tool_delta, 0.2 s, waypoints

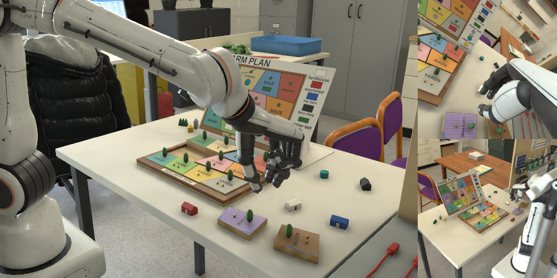R 116 388 773, 7 100 5, 81 -8 58, 23, tips 21 44 177, 34 89 179, 9 89 178, -14 57 94, -30 56 84. Base. Camera 1284, 0 35 93, 100 1 0

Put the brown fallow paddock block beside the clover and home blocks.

R464489501500502476501t500499500m500500500r500500500l500500500 B500500500
